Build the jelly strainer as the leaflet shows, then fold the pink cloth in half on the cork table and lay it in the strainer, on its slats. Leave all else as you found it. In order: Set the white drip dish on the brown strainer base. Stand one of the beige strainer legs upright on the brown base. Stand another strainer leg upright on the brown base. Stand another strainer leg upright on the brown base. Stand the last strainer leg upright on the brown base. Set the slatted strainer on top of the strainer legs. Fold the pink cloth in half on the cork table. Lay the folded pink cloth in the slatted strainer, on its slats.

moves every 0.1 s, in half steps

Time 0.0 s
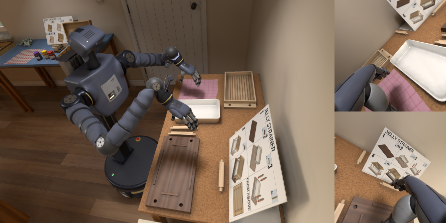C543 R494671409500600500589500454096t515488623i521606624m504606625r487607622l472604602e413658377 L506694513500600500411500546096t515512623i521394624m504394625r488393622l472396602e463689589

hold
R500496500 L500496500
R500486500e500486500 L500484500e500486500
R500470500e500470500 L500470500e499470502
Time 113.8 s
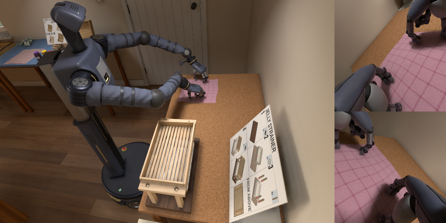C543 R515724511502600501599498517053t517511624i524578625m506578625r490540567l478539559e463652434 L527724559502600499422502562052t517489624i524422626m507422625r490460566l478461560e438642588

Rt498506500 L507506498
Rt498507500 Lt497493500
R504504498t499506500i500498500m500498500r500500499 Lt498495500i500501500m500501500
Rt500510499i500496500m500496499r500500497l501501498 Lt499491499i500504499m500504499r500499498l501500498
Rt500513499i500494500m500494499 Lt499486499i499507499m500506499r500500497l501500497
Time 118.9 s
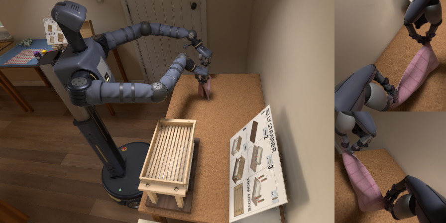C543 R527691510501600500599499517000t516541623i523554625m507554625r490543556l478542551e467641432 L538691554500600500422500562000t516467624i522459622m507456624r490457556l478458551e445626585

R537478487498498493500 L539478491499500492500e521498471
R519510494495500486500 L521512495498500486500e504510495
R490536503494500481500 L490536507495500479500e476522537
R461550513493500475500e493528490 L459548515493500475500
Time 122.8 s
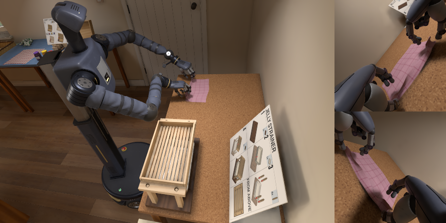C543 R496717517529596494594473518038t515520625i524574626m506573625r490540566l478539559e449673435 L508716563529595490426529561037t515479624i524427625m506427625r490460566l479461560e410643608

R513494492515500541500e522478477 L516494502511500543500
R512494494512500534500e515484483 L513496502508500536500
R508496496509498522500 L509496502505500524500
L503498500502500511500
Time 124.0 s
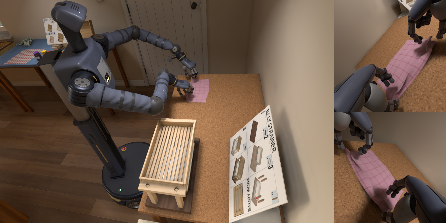C543 R498716516508600501598492517038t515520625i524574626m506573625r490540566l478539560e459660430 L510716563506600495422508562037t515479624i524427625m506427625r490460566l479461560e421637604

Re531434508
Re528432513
Re524432518
Re517442517
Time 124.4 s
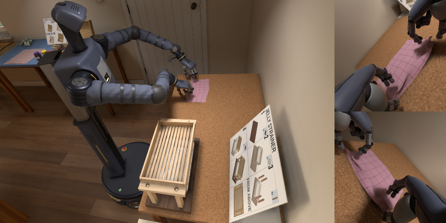C543 R498716516508600501598492517038t515520625i524574626m506573625r490540566l478539560e466645433 L510716563506600495422508562037t515479624i524427625m506427625r490460566l479461560e421637604

hold
hold
hold
hold
R529498494500500493500 L527496487496500495500
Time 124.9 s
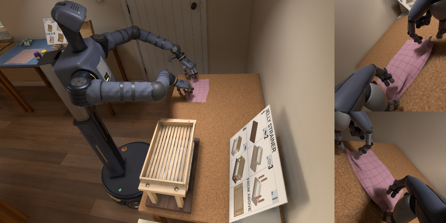C543 R497716516507600501598493517038t515520625i524574626m506573625r490540566l478539560e466642434 L510716563506600495422508562037t515479624i524427625m506427625r490460566l479461560e421637604

R560496489502500484500e502496497 L555496476493500490500
R568504488503500482500e501498498 L566502471489500487500
R562512491503500485500 L561510475491500488500
R535526493 L535526486496498492500
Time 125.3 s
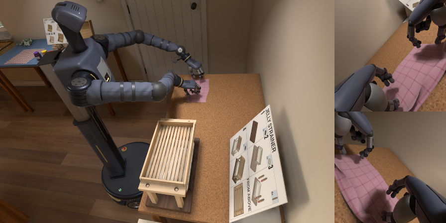C543 R511717514518598503597481517038t515520625i524574626m506573625r490540566l478539560e466642434 L523716558514598489423518561037t515479624i524427625m506427625r490460566l479461560e428644598

R508536499 L508536496
R494528501 L496530502
R490516503 L492518501
R485506504 L488506503
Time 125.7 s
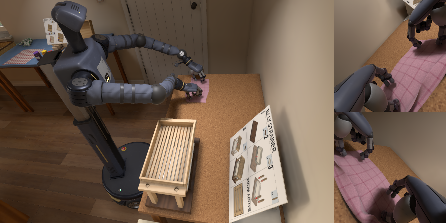C543 R512722514519598503597480517038t515520625i524574626m506573625r490540566l478539560e465646435 L523723557515598488423519560037t515479624i524427625m506427625r490460566l479461560e428648595

R479502505 L479502505
R474502505 L475500507
R474502505 L474500508
R475502507e494516498 L475500507
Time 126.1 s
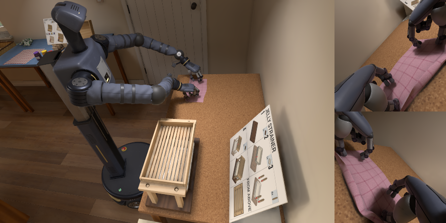C543 R507723515519598503597480517037t515522624i524574626m506573625r490540566l478539560e465647435 L518723559516598489423519560037t515479624i524427625m506427625r490460566l479461560e424647599

R475500507e492520497 L476500505
R476500505t501497500 L476500505
R479498505 L476496505
R484484505 L483482503
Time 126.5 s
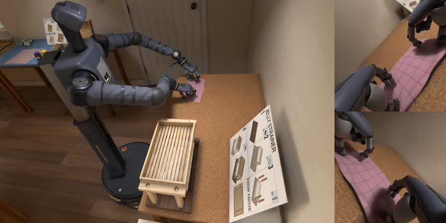C543 R502723516519598503597480517038t515521624i524574626m506573625r490540566l478539560e463650435 L513723560516598489423519560037t515479624i524427625m506427625r490460566l479461560e420646602

R489468504 L492468504
R491462498499500502500t499500500 L491462506502502504500e498468513
R484466498498500509500t500501500 L484466508504500508500e497460515
R470480500498500516500 L475480514509500512500
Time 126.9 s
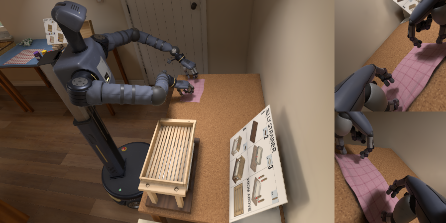C543 R499716516517599503597483517039t515520624i524574626m506573625r490540566l478539560e465647433 L511715561513599490422516561037t515479624i524427625m506427625r490460566l479461560e419639605

R463494503497500518500 L467494518512500514500
R474500501498500513500e502494504 L478500513507500510500
hold
hold
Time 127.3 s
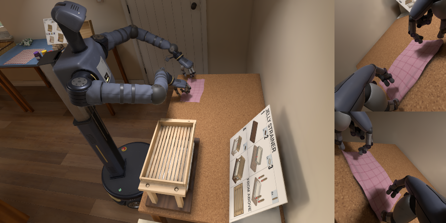C543 R493715517508600501598492517038t515520624i524574626m506573625r490540566l478539560e465645433 L506715564506600495421508561037t515479624i524427625m506427625r490460566l479461560e417635607

hold
hold
hold
R493508502 L497508500
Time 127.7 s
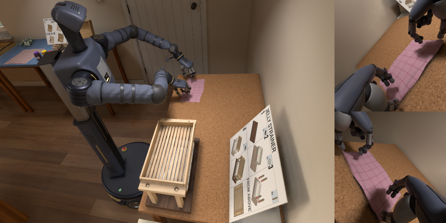C543 R493715517508600501598492517038t515520624i524574626m506573625r490540566l478539560e465645433 L506715564506600495422508561037t515479624i524427625m506427625r490460566l479461560e418635607

R488518503 L496520499502502501500
R486526502 L497526500
R488530503 L499528502
R493528502 L497526500
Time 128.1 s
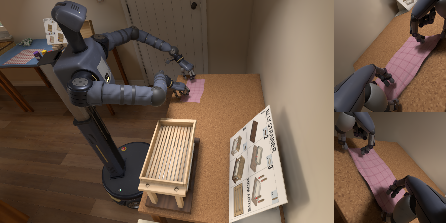C543 R490721517507600501598492517038t515520624i524574626m506573625r490540566l478539560e464649435 L505721564505600496422507562037t515479624i524427625m506427625r490460566l479461560e418638606

R497524500 L498522499
R500518497 L500516500
R498514499 L500512500
L500506500
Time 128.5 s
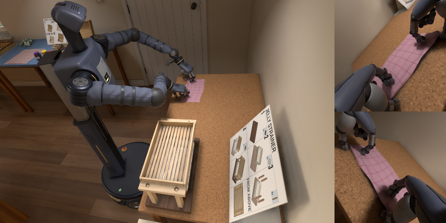C543 R490724517508600502598492517038t515521624i524574626m506573625r490540566l478539560e463651435 L505724564505600496422507562038t515479624i524427625m506427625r490460566l479461560e419640605

R500506500
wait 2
R504506498t500503501i500495500m500496501 L503504500t500496500i500504500m500504500
R508506496t500504500i500494499m500496500 L507504498i500505500m500505500
R511506496i500494500m500495500 L510504497t500495500i500505500m500505500
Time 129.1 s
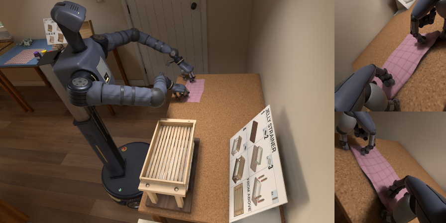C543 R490724517507600502598493517035t515520625i524570625m506570626r490540566l478539560e463651435 L505724564505600496422507562035t515480625i524430625m506430625r490460566l479461560e419641604

R514506495t500506500i500495500m500494500 L511504498i500505500m500505500
R515506496498502499500t500506500i500496500m500495500 L511504498t500495500i500505500m500505500
R514506495t500506500i500494500m500495500e502494501 L511504496t499494500i500505500m500505500
R514506495t500509499i500495500m500495500 L511502496t499494500i499505500m500505500
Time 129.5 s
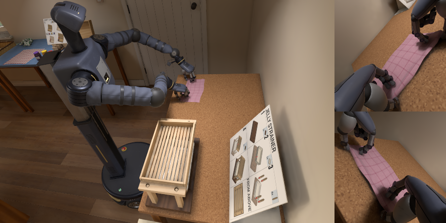C543 R492723517507600501598493517029t516520625i524564625m506564625r490540566l478539560e463651435 L507724564505600496422507562026t515477625i524436625m506436625r490460566l479461560e420641603

R514506495i500495500m500495500 L510504497t500493499i499505500m500505500
R515506493t499510499i500494500m500495500 L511504498t500493500i500505500m500505500
R515506493t499509499i500495500m500494500 L510502497t500493500i500505500m500505500
R514506495i500494500m500495500 L511502496i500505500m500505500
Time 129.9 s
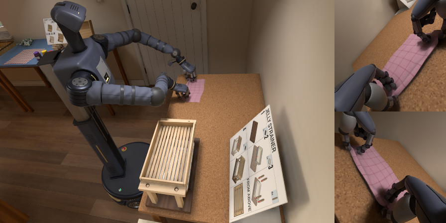C543 R494724517507600501598493517017t516525625i524557626m506557626r490540566l478539560e463650435 L509724563505600496422507562014t515471625i524442626m506442625r490460566l479461560e422642602

R514504495t499508500i500494500m500494500 L510502497t500492499i500506500m500505500
Ri500494500m500494500 L507502498t500492499i500506500m500505500
Rt499508500i500494499m500494500 Li500506499m500505499
Rt500511499i500495499m500494500 Lt499494500i500506499m500506500
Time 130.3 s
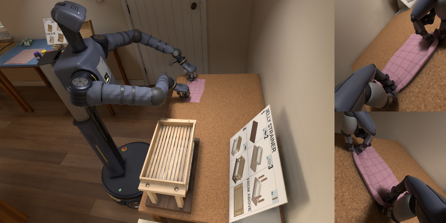C543 R495723516507600501598493517007t516528626i524550626m506550626r490540566l478539560e464650435 L510724563505600496422507562000t516463625i524449626m506448625r490460566l479461560e423642602

Rt499512499 L502500501t499495500m500505500
R504500498t499512498m500497499 L502496501t500494500
R504496498t500511497m499497498 L502492501t500494498i499502499m500503498
R503486500t500514496i498495499m499494497r500500498l501500499 L502484501t500489496i498504498m500505497r500500499l500500499e502484504
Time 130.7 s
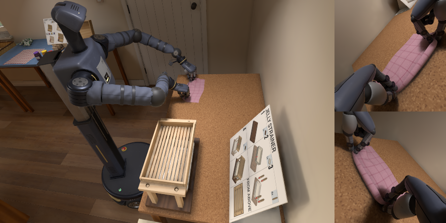C543 R495723516507600501598493517001t516533626i525549625m507549627r490540566l478539560e464650435 L510723563505600496422507562000t515462626i525450625m506450627r490460566l479461560e422641602

R501474498t500517495i497493498m499492496r500500497l501500497 L500474500t501485495i497507498m499508496r500500497l501500497
R500464497t500518495i497492497m499492496r500500497 L498462499t501484495m499508496
R497462498r500500497l501500497 L498460499r500500497l501499497
R499474502r500500497 L500476500r500500497l501500497
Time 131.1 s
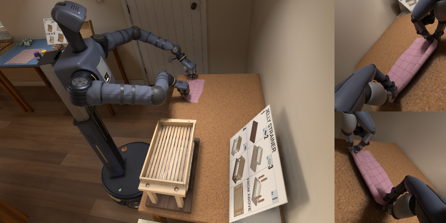C543 R495716516508600501598492517000t516534626i524549625m506548626r490540563l479539556e465647433 L510716563506600496422507562000t515461625i524451625m507450626r490460563l479461557e422637604

Rt500518494r500500497l501501498 L500494500
R500500500r500500497l500500498 Lr500500497l500500498
Rr500500497l500500498 Ll500500498
Rl500500498 Lr500499497
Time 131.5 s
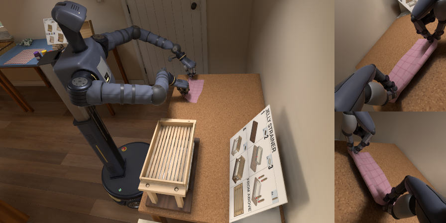C543 R495715516508600501598492517000t516534626i524549625m506548627r490540559l479539554e465646433 L510715563505600496422507562000t515461625i524451625m507450626r490460560l479461554e421636604

Rr500501498l500501498 Ll500499498
Lr500499498
Rr500501499l500501499 Lr500499498
Rr499501499l500501499 Lr500499499l500499499
R500494500e503490500 L500492500r500499499
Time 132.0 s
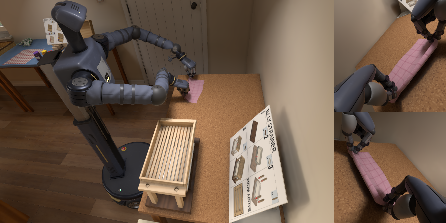C543 R495715516508600501598492517000t516534626i524549625m506548627r490541557l479541551e465646433 L510715563505600496422507562000t515461625i524451625m507451626r490459557l478459551e421636604

R500484500r500501499l500501499e506484499 L500482500r500499499l500499499
R501466498r500502499 L501466498r499499499
R502446497 L501448498r499499499
R511430496 L510430497
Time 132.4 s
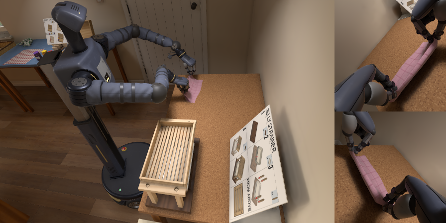C543 R496708516508600501598492517000t516534626i524549625m506548627r490543556l478542551e467642432 L510708563506600496422507562000t515461625i524450625m507451626r490458556l478458551e420633605

R520418493e513450485 L520416493r500499500e507464500
R527406490e512442484 L529406491e514460498
R530398490e510442483 L530398490e514460495
R523392492e508440486 L522392491e510460497
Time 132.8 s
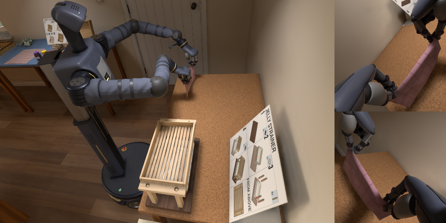C543 R501688514508600501598492517000t516534626i524549625m506548627r490543556l478542551e469630429 L516688561506600496422507562000t515461625i524450625m507451626r490457556l478458551e423625605

R510388497e506438492 L511386496e500462500
R501384498e504440495 L503384500e496460502
R500384500e500440497 L499386502e500458500
R500390500e497442500 L498392499e501462498
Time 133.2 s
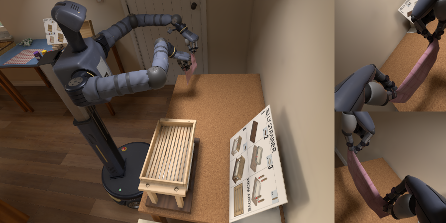C543 R503663514508600501598492517000t516534626i524549625m506548627r490543556l478542551e470617427 L517663561506600496422507562000t516461625i524450625m507451626r490457556l478458551e422616605

R500402500e496448502 L501402498e501466496
R500424500e496462502 L501424498
R500450500e496472502 L500450500
R500474500 L500474500
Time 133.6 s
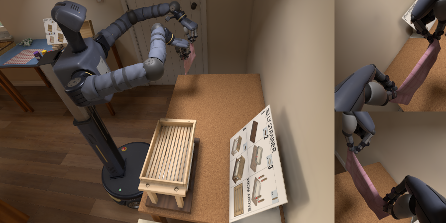C543 R502646514508600501598492517000t516534626i524549625m506548627r490543556l478542551e469608428 L517646561506600496422507562000t516461625i524450625m507451626r490457556l478458551e423610605

hold
hold
hold
hold
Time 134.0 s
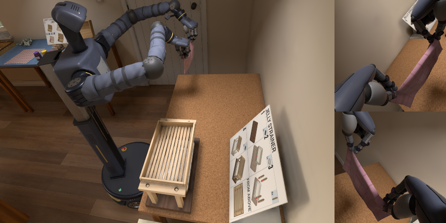C543 R503645514508600501598492517000t516534626i524549625m506548627r490543556l478542551e469607428 L517645561505600496422507562000t516461625i524450625m507451626r490457556l478458551e423610604

hold
hold
B500500497
B500500489
